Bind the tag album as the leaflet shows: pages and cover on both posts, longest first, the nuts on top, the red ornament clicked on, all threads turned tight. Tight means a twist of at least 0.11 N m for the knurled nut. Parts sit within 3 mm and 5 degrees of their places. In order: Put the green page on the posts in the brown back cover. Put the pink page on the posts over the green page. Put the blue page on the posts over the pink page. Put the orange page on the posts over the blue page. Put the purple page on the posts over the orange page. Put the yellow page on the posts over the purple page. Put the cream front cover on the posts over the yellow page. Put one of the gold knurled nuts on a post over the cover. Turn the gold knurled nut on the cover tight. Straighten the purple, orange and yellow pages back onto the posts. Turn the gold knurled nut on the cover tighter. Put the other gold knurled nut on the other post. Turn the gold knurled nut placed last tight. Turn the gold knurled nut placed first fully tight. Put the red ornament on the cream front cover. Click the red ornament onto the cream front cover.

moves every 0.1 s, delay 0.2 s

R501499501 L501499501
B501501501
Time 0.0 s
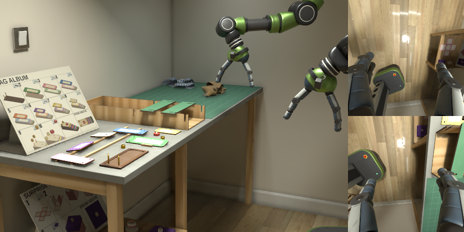C514 R564593759489599495407492536126t500425646i512574647m488574647e638523781 L601593591484599495412488546126t500575645i512426647m488426647e674537657

B505503504
B510506507
B516509511
B521512514
B525515518
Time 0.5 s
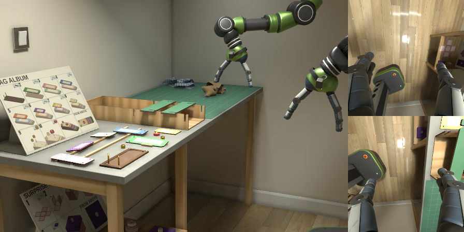C514 R561593756489599495407492535126t500425646i512574647m488574647e635522779 L600593588484599494411488545126t500575645i512426647m488426647e673537655

B529518521
B534521524
B538523527
B541525530
B544527532
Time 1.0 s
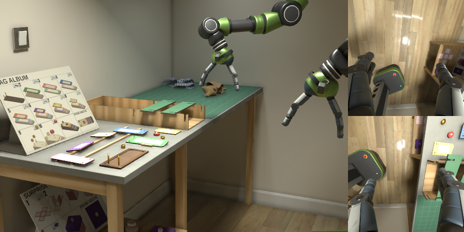C514 R543593734490599494404492527126t500425646i512574647m488574647e617522765 L595593570485599493408488538126t500575645i512426647m488426647e664537644

B547529534
B550531536
B552533537
B553534538
B554534539
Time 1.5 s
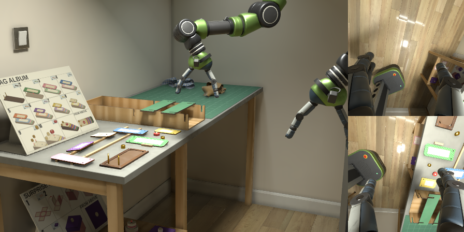C514 R519593696491599493401492514126t500425646i512574647m488574647e589522738 L592593541486599491404488525126t500575645i512426647m488426647e650537624

B555534540
B555534540
B555535540
B554534539
B553533538
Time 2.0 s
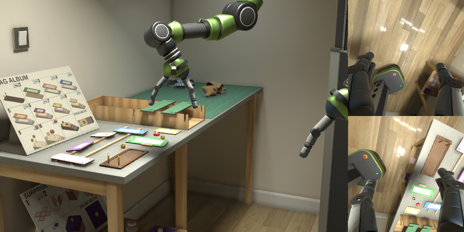C514 R497593648492599492400492499126t500425646i512574647m488574647e560522700 L593593505487599489401488511126t500575645i512426647m488426647e638537597

B551532537
B550531536
B547529534
B544528532
B541526529
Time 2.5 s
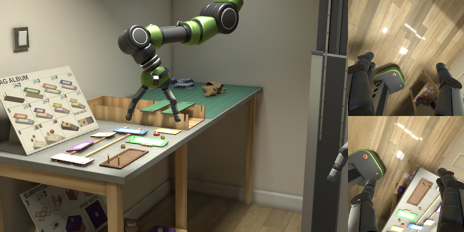C514 R483593600493599491401492485126t500425646i512574647m488574647e538523660 L598593472489599487401488496126t500575645i512426647m488426647e630537569

B537523527
B533520524
B529517521
B525515518
B520512515
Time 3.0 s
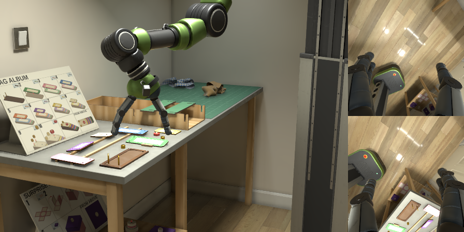C514 R477593564494599490404492475126t500425646i512574647m488574647e525523628 L605594449490599486402488486126t500575645i512426647m488426647e626537548

B515509511
B510506507
B506503503
hold
hold
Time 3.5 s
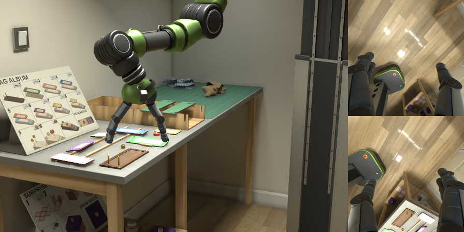C514 R476593549495599490405492470126t500425646i512574647m488574647e520523613 L609594440491599486402488481126t500575645i512426647m488426647e625537538

hold
hold
hold
hold
hold
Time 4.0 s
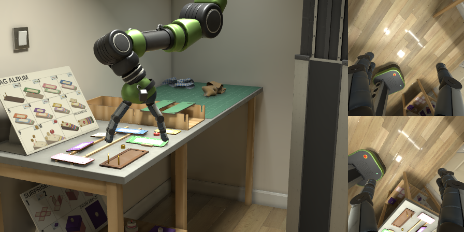C514 R476593549495599490405492470126t500425646i512574647m488574647e520522612 L609593440491599486402488482126t500575645i512426647m488426647e625537537

hold
hold
L500499502
R500503501e499502498 L500503501e500503498
R500510501e499509498 L500509501e500510498
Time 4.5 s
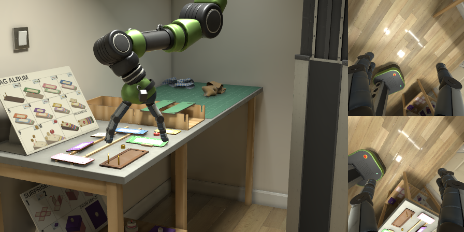C514 R476593549495599490405492470126t500425646i512574647m488574647e520522612 L609593440491599486402488482126t500575645i512426647m488426647e625537537

R500518501e499517498 L500517501e500518499
R500525501e499523499 L500525501e500524499
R500532501e498525498 L500532501e500527499
R501533502e498526498 L500533502e500528499
R501531502e498526498 L501531502e500528499
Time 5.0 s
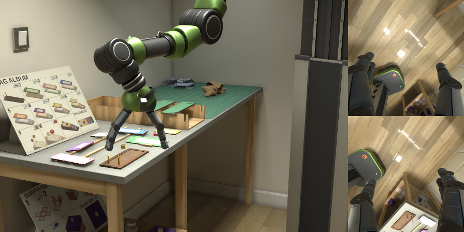C514 R476599549495599490405492470126t500425646i512574647m488574647e520527612 L609600440491599486402488481126t500575645i512426647m488426647e625541537

R501528502e499526499 L501528502e500528499
R500526501e499527499 L501526501e500528499
R500527501e499527499 L500527501e500528499
R500527501e499527499 L500527501e500528499
R500527502e499527499 L500526501e500528499
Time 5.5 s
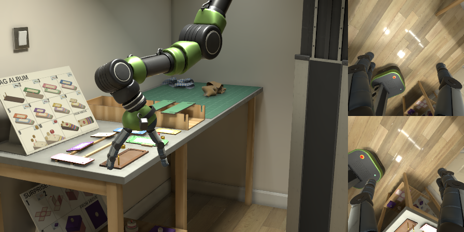C514 R476612549495599490405492470126t500425646i512574647m488574647e520538612 L609612440491599486402488481126t500575645i512426647m488426647e625552537

R500527502e499527499 L500526501e500528499
R501528502e499527499 L500526501e500528499
R501527501e499527499 L500526502e500528499
R501525501e499527499 L500525502e500528499
R500521501e500528500 L500521502e500528500
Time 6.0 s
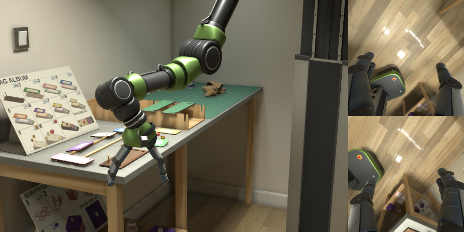C514 R476623549495599490405492470126t500425646i512574647m488574647e519549612 L609623440491599486402488481126t500575645i512426647m488426647e625564537

R500515501e500521500 L500515501e500522499
hold
hold
hold
R501500502
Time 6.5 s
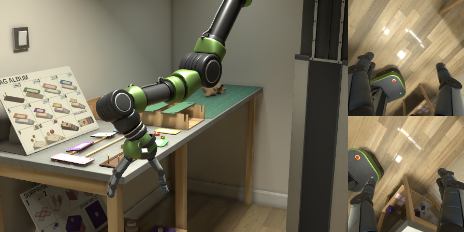C514 R476630549495599490405492470126t500425646i512574647m488574647e520559612 L609630440491599486402488482126t500575645i512426647m488426647e625573537

hold
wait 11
R497499500t500507500i500493500m500493500 L498492504498501500500
R494499500t500512500i500488500m500488500 L494485506496503499500
R489500506497500503500t500511500i500489500m500489500 L489474509493506498500
R486501516494499507500t500511499i500490499m500490499 L484464512490508497500
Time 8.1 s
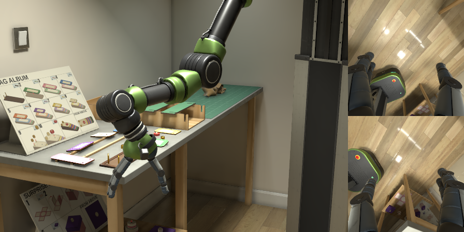C514 R476630549495599490405492470126t500426646i512572647m488572647e520559612 L609630440491599485402488482126t500575645i512426647m488426647e625574538

R485503537491493514500t500511500i500489500m500489500 L479452516487511497500
R485503557490485520500t500511500i500489500m500489500 L474442519484513497500
R486501571492476523500t500512500i500488500m500488500 L472436521482514498500
R488498578496469523500t500511498i500489498m500489498 L471433522481515499500
R490496579501466519500t500511494i500489494m500489494 L471433522481515499500
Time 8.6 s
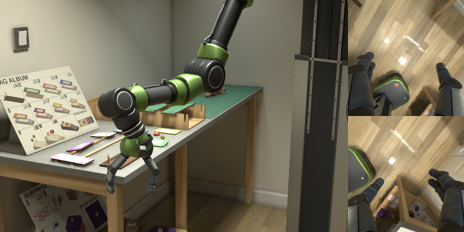C514 R470631557484597481409478466092t500445646i512554647m488554647e525566622 L602615444492596473401490495126t500575645i512426647m488426647e623576546

R492496579506466516500t500509493i500492494m500492494 L470434521481515500500
R494496579509469511500t500509500i500494500m500494500 L470434521482515501500
R496496580510472507500t500502497i500498496m500498496 L471434521482515502500
R498496580511477504500t500505499i500496499m500496499 L471433521481516502500
R499496580511482501500t500514495i500489497m500489497 L472433521481516503500
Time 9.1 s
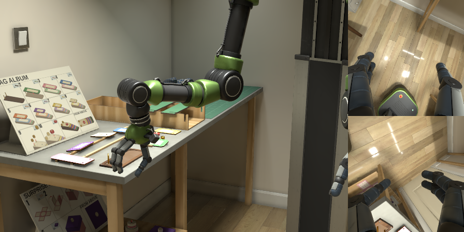C514 R465630587471591470440458432062t500460640i512539642m488539642e541576642 L590589452485586451402493517126t500575645i512426647m488426647e622577554

R500496579511488499500t500501499i500500499m500500499 L471433521481516504500
R500496579511493498500t500506498i500495498m500495498 L472435520482515505500
R500497579510498497500t500492498i500504497m500504497 L474441518484514505500
R499498579510501496500t500501499i500499500m500499500 L478449516486512505500
R499499579510505495500t500494498i500504498m500504498 L484461512489509505500
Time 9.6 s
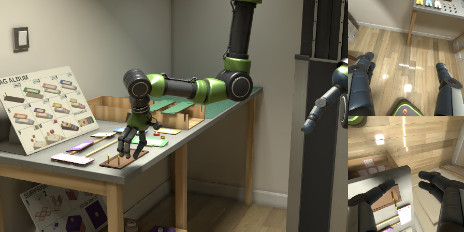C514 R464628619476594475459467415049t500468638i512533640m488533640e550577650 L578562459470570435408497539126t500575645i512426647m488426647e622577555

R500500578511507494500t500502499i500499499m500499499 L488470509492507504500
R500500578512508493500t500496500i500504500m500504500 L492480506495505503500
R501501578513508492500t500497499i500502499m500502499 L496488504
R501501578513507491500 L498493503
R502501578514506490500
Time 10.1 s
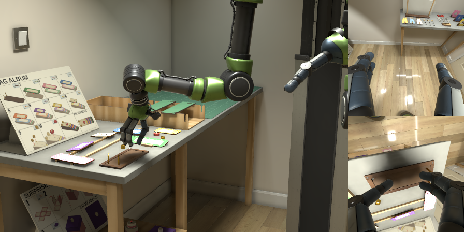C514 R464628650482598489454482413052t500466636i512534637m488534637e551578653 L571546464458558430414498551126t500575645i512426647m488426647e621577551

R502500579514502489500
R502499577514498488500
R502498571512494488500
R502499561509492488500
R501499548506491490500
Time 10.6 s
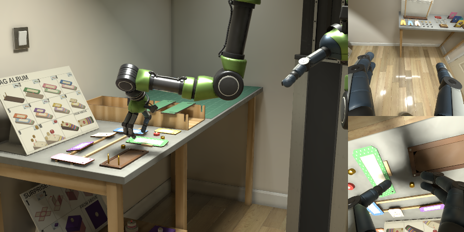C514 R465628681495600507448504415057t500462635i512536637m488536637e545577655 L570544464457557430414498552126t500575645i512426647m488426647e620577551

R500499536504492493500
R499499524503494495500
R500499515502496497500
hold
hold
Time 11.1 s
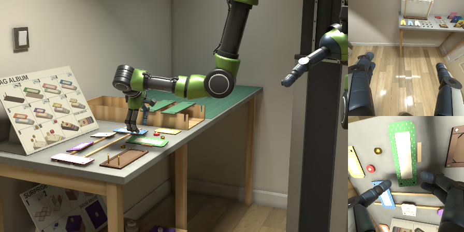C514 R466628700507599515459517410057t500462635i512536637m488536637e539576658 L570544464457557430414498552126t500575645i512426647m488426647e620577551

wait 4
L502499500
hold
hold
L502500501
hold
hold
hold
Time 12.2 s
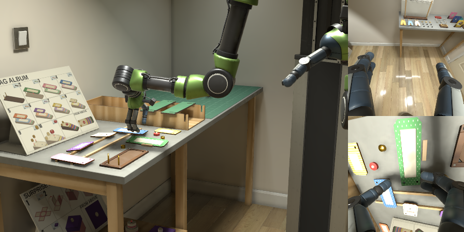C514 R466628702508598517461518410057t500462635i512536637m488536637e539576658 L570544464457557430414498552126t500575645i512426647m488426647e621577550

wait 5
R501507499t500499502i500502502m500502502
R501515497
R502522495501501500500t500499502 L501499500
R502524495
R502523497501501501500
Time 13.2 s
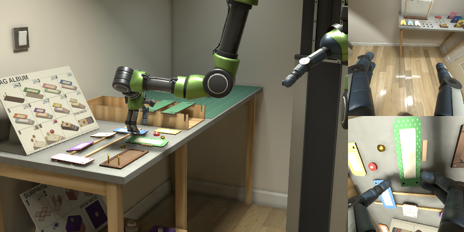C514 R466630702508598517461518410060t500461637i512538638m488538638e539576658 L570544464457557430414498552126t500575645i512426647m488426647e621577551

R502519500
R502515502
R502511502
hold
R502503501
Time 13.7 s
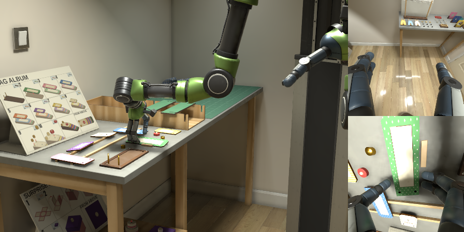C514 R466638701507598518460519411061t500461637i512538638m488538638e539576658 L570544464457557430414498552126t500575645i512426647m488426647e621577551

hold
hold
R502504501t500504494i500495494m500495494
R502506502t500512492i500488492m500488492
R501506502t500512493i500488493m500488493
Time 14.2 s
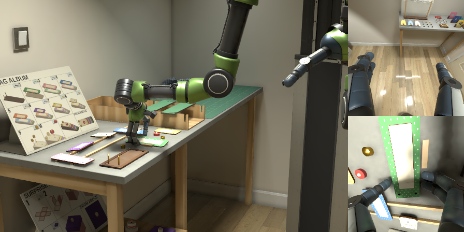C514 R466640701507598517459518411060t500461637i512538638m488538638e539576658 L570544464457557430414498552126t500575645i512426647m488426647e621577551

R500504501t500511497i500489497m500489497
R501503501t500500499i500500499m500501500
Rt500503499i500499500m500499500
Rt500504498
Rt500507496i500496498m500496497 L501499502499500500500
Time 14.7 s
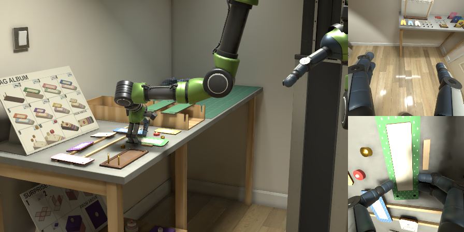C514 R466641701507598518459519411045t500468631i512530631m488530632e538576658 L570544464457557430414498552126t500575645i512426647m488426647e621577551

Ri500495498
Rt500508496i500494497m500494497 L501499501
hold
Rt500509497i500493498m500493498
hold
hold
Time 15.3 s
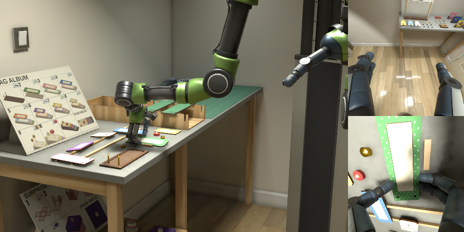C514 R466641701507598518459519411045t500469629i512531630m488530631e538576658 L570544464457557430414499552126t500575645i512426647m488426647e621577551

R501494500t500511496i500491498m500492497
R501488497500497500500
R499480489499489500500
R498477478498478501500t500512495i500490497m500490497
R496477465496466501500
R495480456495457501500t500514495i500489497
R494483450494451501500i500489496m500489496
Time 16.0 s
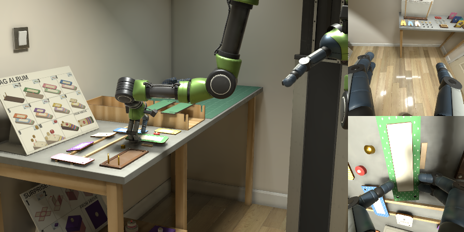C514 R466637698505598517468518407045t500469629i512531631m488530631e542576656 L570544464457556430414499552126t500575645i512426647m488426647e621577551

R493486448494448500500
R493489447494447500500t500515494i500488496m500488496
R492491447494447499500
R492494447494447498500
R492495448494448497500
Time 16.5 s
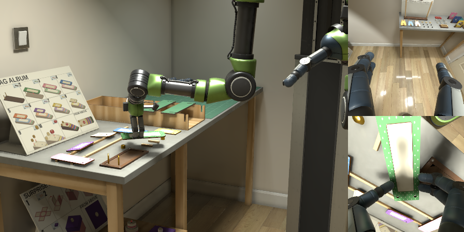C514 R463630679496599510532511406045t500469629i512531631m488530631e557578654 L570544464457556430414499552126t500575645i512426647m488426647e621577551

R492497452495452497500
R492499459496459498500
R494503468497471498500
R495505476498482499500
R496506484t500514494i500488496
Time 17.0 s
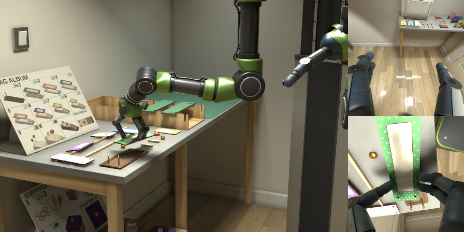C514 R460629659497600501584503446045t500469629i512531631m488530631e562578654 L570544464457556430414499552126t500575645i512426647m488426647e621577551

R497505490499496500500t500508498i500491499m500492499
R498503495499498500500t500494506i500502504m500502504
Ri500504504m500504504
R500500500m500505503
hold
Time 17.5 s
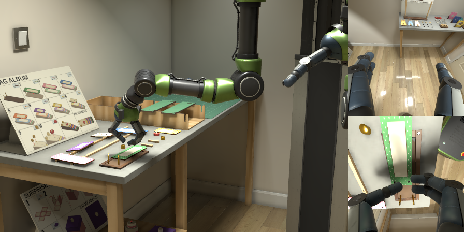C514 R458631652498600499592501461015t500485624i512516628m488517628e561578654 L570544464457556430414499552126t500575645i512426647m488426647e621577551

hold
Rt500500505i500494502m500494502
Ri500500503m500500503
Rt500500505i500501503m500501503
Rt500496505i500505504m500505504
